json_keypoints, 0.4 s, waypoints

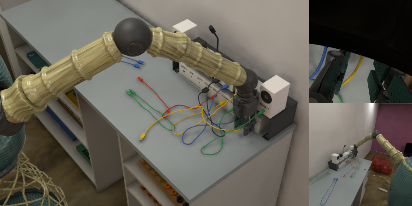R 812 -659 904, 4 -6 -100, -5 -100 6, 36. Base. Camera -214 -1402 2202, 45 57 -68, 76 -65 -4
{"arm": {"points": [808.1, -651.6, 1023.4, 813.8, -630.5, 902.1, 811.0, -686.6, 905.3]}, "base": [0.0, 0.0, 0.000]}

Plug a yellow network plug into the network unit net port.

{"arm": {"points": [773.5, -610.3, 1162.4, 783.3, -589.6, 1041.3, 769.6, -644.1, 1043.9]}}
